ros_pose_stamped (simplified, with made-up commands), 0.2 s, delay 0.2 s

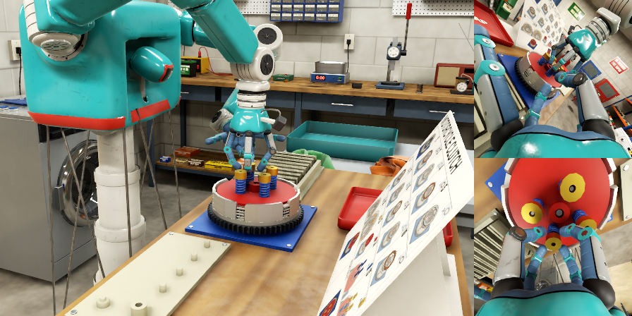R 431 -183 961, 0 -1 -100, -99 -17 0, 32, tips 0 -23 123, 23 0 123, 0 23 123, -24 0 123. L 388 -44 979, 52 -85 1, 0 2 100, 12, tips 0 13 123, 96 0 109, 0 -13 123, -93 0 111. Base. Camera 657 -1074 1242, -26 92 -28, 96 28 2
right_pose: {position: {x: 0.4314, y: -0.1829, z: 0.9608}, orientation: {x: 0.764, y: -0.645, z: 0.003, w: 0.004}}
right_gripper: {position: 0.0323}
right_thumb: {thumb_x: 0.0000, thumb_y: -0.0229, thumb_z: 0.1229}
right_index: {index_x: 0.0226, index_y: 0.0000, index_z: 0.1228}
right_middle: {middle_x: 0.0000, middle_y: 0.0228, middle_z: 0.1226}
right_ring: {ring_x: -0.0236, ring_y: 0.0000, ring_z: 0.1229}
left_pose: {position: {x: 0.3879, y: -0.0435, z: 0.9788}, orientation: {x: 0.676, y: 0.195, z: 0.189, w: 0.685}}
left_gripper: {position: 0.0123}
left_thumb: {thumb_x: 0.0000, thumb_y: 0.0128, thumb_z: 0.1230}
left_index: {index_x: 0.0961, index_y: 0.0000, index_z: 0.1086}
left_middle: {middle_x: 0.0000, middle_y: -0.0129, middle_z: 0.1228}
left_ring: {ring_x: -0.0929, ring_y: 0.0000, ring_z: 0.1114}
base: {forward: 0.0000, left: 0.0000, turn_left: 0.000}

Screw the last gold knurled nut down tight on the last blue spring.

right_pose: {position: {x: 0.4313, y: -0.1824, z: 0.9611}, orientation: {x: 0.968, y: -0.250, z: 0.000, w: 0.002}}
right_gripper: {position: 0.0325}
right_thumb: {thumb_x: 0.0000, thumb_y: -0.0230, thumb_z: 0.1229}
right_index: {index_x: 0.0227, index_y: 0.0000, index_z: 0.1229}
right_middle: {middle_x: 0.0000, middle_y: 0.0229, middle_z: 0.1226}
right_ring: {ring_x: -0.0237, ring_y: 0.0000, ring_z: 0.1229}
left_pose: {position: {x: 0.3880, y: -0.0436, z: 0.9787}, orientation: {x: 0.676, y: 0.195, z: 0.189, w: 0.685}}
left_thumb: {thumb_x: 0.0000, thumb_y: 0.0124, thumb_z: 0.1232}
left_index: {index_x: 0.0957, index_y: 0.0000, index_z: 0.1089}
left_middle: {middle_x: 0.0000, middle_y: -0.0128, middle_z: 0.1229}
left_ring: {ring_x: -0.0962, ring_y: 0.0000, ring_z: 0.1083}
